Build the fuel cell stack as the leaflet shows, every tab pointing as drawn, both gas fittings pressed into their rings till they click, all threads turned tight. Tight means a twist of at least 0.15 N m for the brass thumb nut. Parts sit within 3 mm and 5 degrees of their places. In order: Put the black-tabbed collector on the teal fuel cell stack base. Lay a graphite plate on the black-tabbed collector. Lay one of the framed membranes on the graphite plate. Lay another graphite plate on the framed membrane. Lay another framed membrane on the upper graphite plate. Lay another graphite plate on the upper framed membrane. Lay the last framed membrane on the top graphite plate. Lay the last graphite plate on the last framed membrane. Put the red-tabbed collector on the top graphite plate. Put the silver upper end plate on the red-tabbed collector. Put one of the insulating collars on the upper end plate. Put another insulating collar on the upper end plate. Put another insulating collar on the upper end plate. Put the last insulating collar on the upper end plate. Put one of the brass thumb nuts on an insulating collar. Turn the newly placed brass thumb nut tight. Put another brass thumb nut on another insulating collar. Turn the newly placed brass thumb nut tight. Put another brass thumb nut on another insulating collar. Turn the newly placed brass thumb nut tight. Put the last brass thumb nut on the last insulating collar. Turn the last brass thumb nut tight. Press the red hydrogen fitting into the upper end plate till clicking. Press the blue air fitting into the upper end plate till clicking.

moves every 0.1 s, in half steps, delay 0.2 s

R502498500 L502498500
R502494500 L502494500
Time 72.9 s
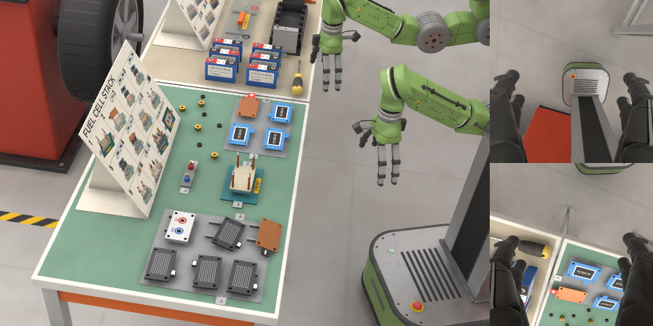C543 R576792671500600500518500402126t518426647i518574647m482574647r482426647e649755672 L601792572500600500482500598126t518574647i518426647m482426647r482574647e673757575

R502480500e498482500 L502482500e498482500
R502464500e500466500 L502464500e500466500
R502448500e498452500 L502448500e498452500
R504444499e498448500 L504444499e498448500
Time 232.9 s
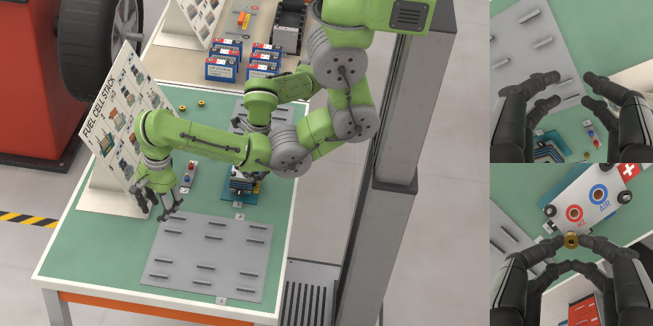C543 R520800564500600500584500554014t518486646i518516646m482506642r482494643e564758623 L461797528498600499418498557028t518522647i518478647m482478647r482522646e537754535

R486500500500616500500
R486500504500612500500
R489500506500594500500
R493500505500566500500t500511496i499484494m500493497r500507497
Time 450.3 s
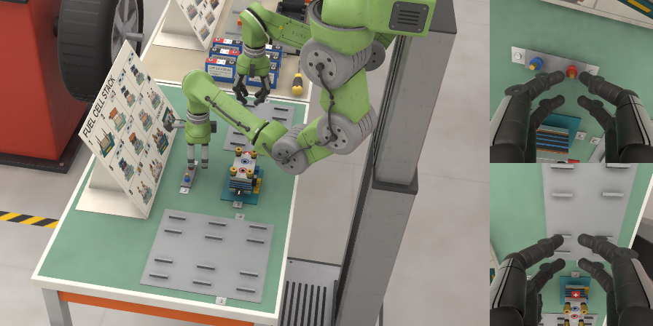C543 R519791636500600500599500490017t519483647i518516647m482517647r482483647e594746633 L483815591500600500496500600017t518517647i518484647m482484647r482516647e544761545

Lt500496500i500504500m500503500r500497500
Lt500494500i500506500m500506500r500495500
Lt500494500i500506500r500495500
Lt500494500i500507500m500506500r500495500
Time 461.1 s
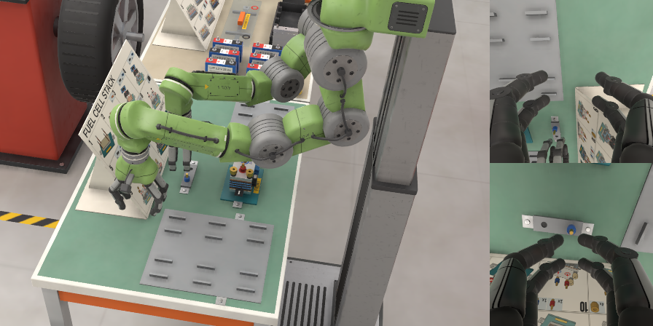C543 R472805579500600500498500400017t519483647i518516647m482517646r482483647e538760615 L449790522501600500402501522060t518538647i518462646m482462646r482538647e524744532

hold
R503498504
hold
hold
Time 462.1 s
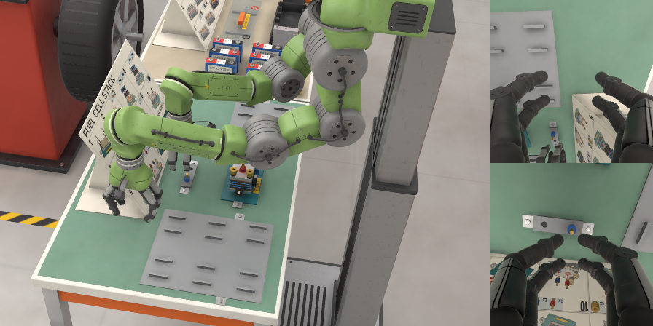C543 R472805579500600500499500400017t519483647i518516647m482517646r482483647e538760615 L448790521500600500402500522060t518538647i518462646m482462646r482538647e523744532

R500510500
R500522498
R500534498
R500536498
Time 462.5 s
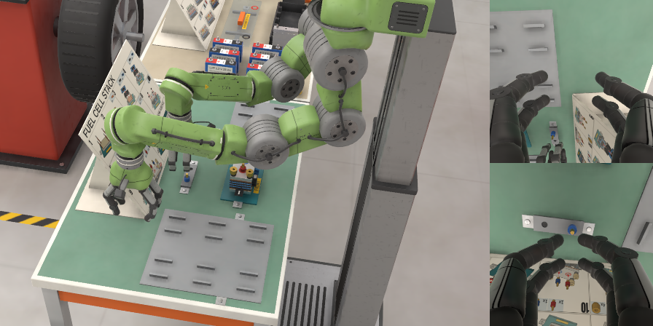C543 R471808579500600500499500400017t519483647i518516647m482517646r482483647e538761615 L448790521500600500402500522060t518538647i518462646m482462646r482538647e523744532

R502534500
R502526502
R502514502
hold
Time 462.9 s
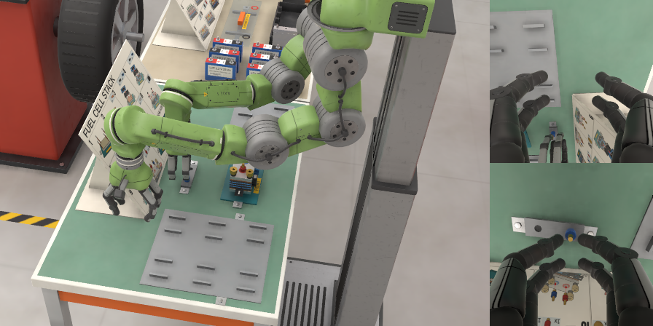C543 R471814578500600500499500400017t519483647i518516647m482517646r482483647e538762615 L448790521500600500402500522060t518538647i518462646m482462646r482538647e523744532

hold
Rt500503500i500496500m500497500r500503500
Rt500505500i500494500m500495500r500505500
Rt500505500r500505500
Rt500505500i500494500m500495500r500505500
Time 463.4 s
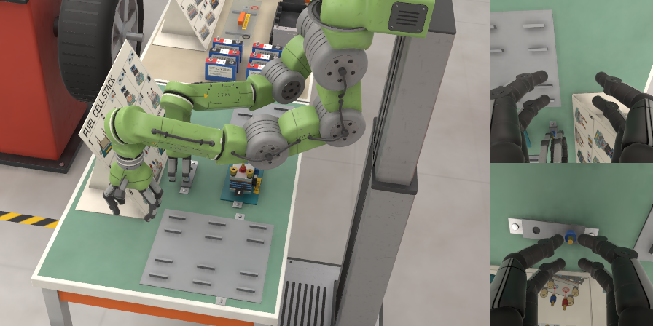C543 R471815578500600500498500400013t519485647i518514647m482515647r482485647e538762615 L448790521500600500402500522060t518538647i518462646m482462646r482538647e523744532

Rt500505500i500494500m500495500r500505500
Rt500505500i500494500m500495500r500505500
Rt500500499i500499499m500495500r500506500
Rt500503499i500495498m500499499r500502499
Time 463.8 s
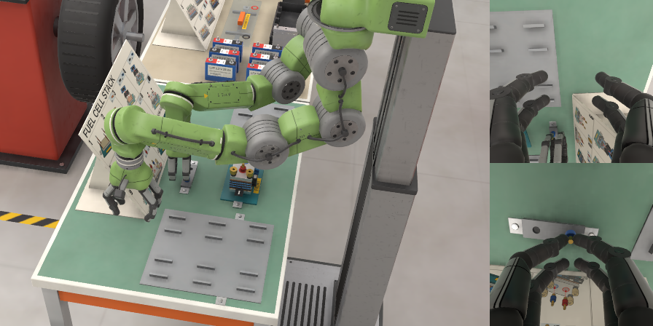C543 R471815578500600500499500400003t519490647i518509648m482509647r482491647e538762615 L448790521500600500402500522060t518538647i518462646m482462646r482538647e523744532

Rt500506497i500490496m500495497r500506497
Rt500510496i500486494m500490495r500510494
Rt500511495i500484492m500488494r500512494
hold
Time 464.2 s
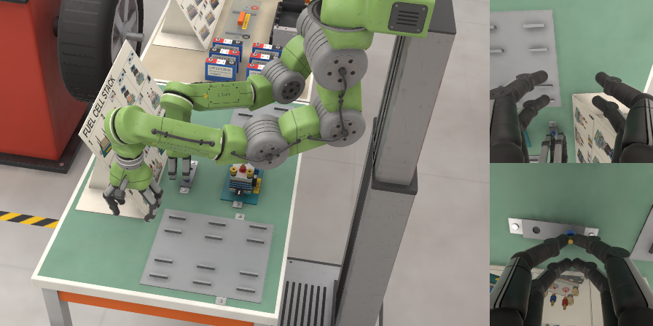C543 R471815578500600500498500400002t519490647i518508647m482507646r482494646e538762615 L448790521500600500402500522060t518538647i518462646m482462646r482538647e523744532

hold
R502488502500500502500
R502472502
R505448503
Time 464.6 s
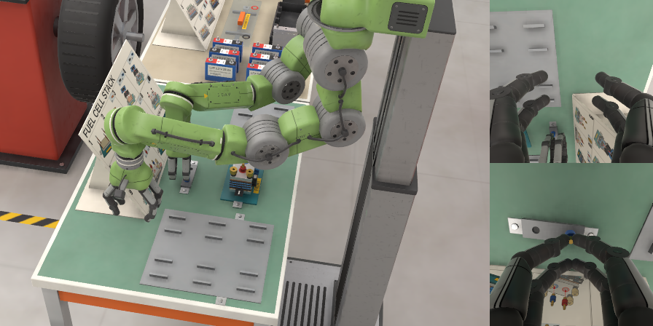C543 R471815578500600500498500400001t519491647i518508647m482506645r482495646e539762615 L448790521500600500402500522060t518538647i518462646m482462646r482538647e523744532

R511428505
R523410503
R537406505
R562424508
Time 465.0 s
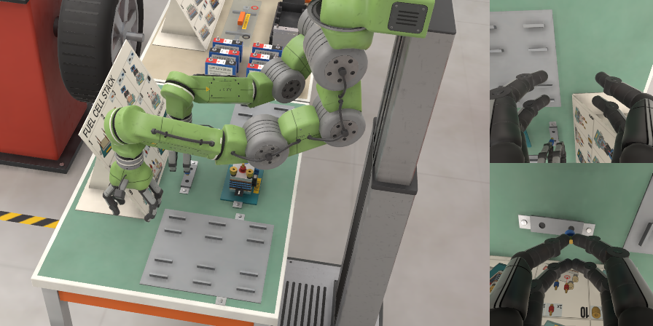C543 R472803579499600500498500400001t519491647i518508647m482506645r482495646e539760615 L448790521500600500402500522060t518538647i518462646m482462646r482538647e523744532

R584450511
R601476514
R607490515
R603498514
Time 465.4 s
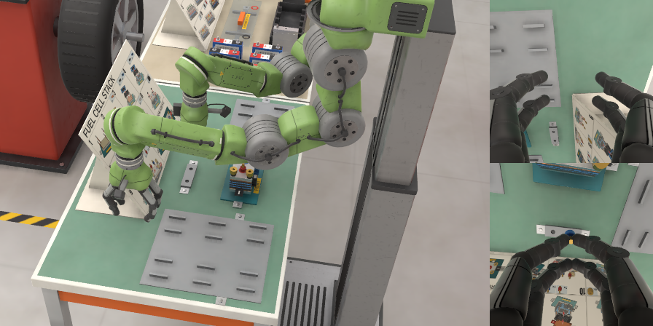C543 R485790580498600500498499400001t519491647i518508647m482506645r482495646e549756620 L448790521500600500402500522060t518538647i518462646m482462646r482538647e523744532

R591500514
R566502511
R543502506
R523502503
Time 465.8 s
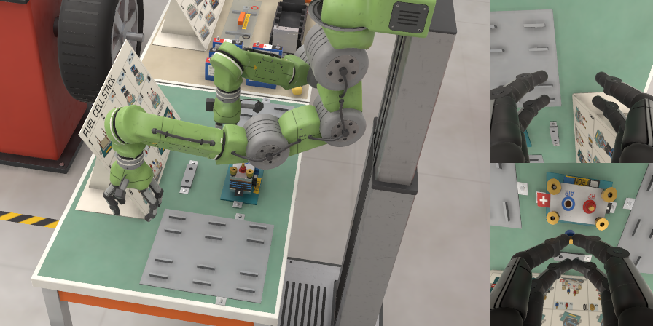C543 R505789583498600500498500400001t519491646i518508647m482506645r482495646e563755627 L449790521500600500402500522060t518538647i518462646m482462646r482538647e523744532

Re509468507
Re505468505
Re505468503
Re505468503
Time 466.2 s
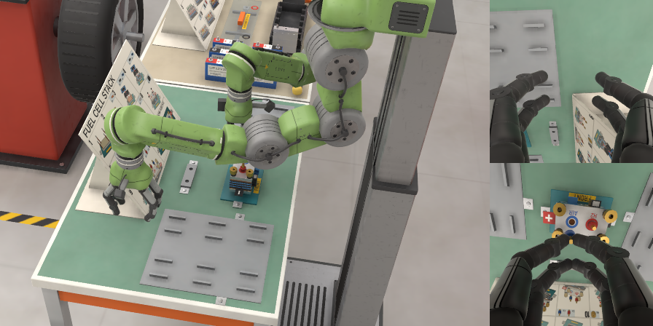C543 R508789583499600500498500400001t519491646i518508647m482506645r482495646e565755628 L448790521500600500402500522060t518538647i518462646m482462646r482538647e523744532

Re505468503
hold
R504500499
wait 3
R504506501
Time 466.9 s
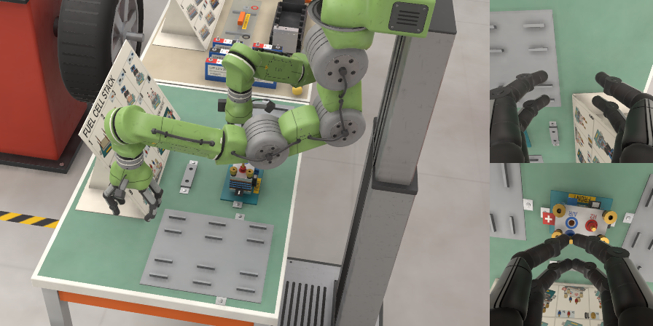C543 R509789583499600500498500400001t519491646i518508647m482506645r482495646e565755628 L448790521500600500402500522060t518538647i518462646m482462646r482538647e523744532

R506514499500500498500
R510524497e505508503
R510530497e509506505
R510528499e509506507
R506520499e505504503
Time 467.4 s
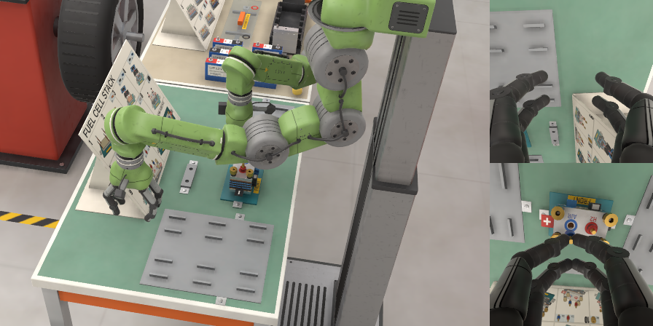C543 R510793583501600500499500400001t519491646i518508647m482506645r482495646e566757629 L448790521500600500402500522060t518538647i518462646m482462646r482538647e523744532

Re502502502
hold
hold
hold
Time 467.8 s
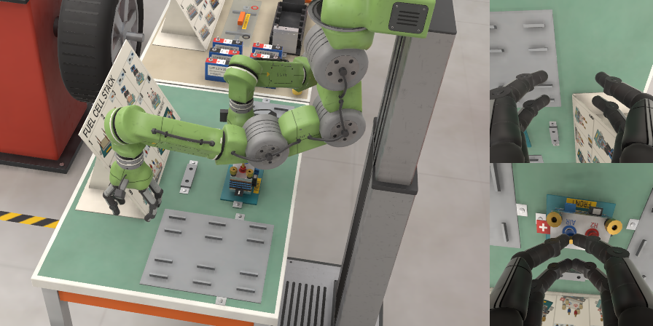C543 R510797582500600500498500400001t519491646i518508647m482506645r482495646e566757629 L448790521500600500402500522060t518538647i518462646m482462646r482538647e523744532

hold
R502502502500500502500
R502506502
R502508502
R500506502e502498502
R502508502e502496502
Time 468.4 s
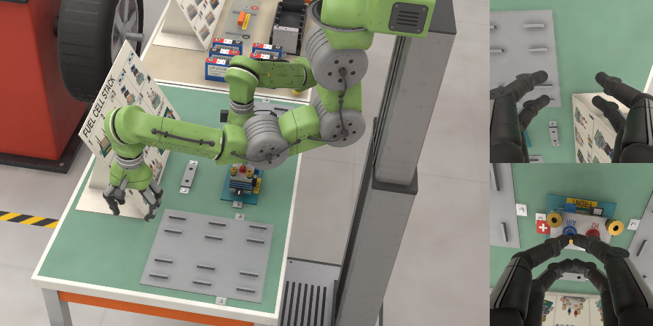C543 R510797582500600500498500400001t519491646i518508647m482506645r482495646e567758630 L448790521500600500402500522060t518538647i518462646m482462646r482538647e523744532

R503508504
R503508504
R503504504
R503502504
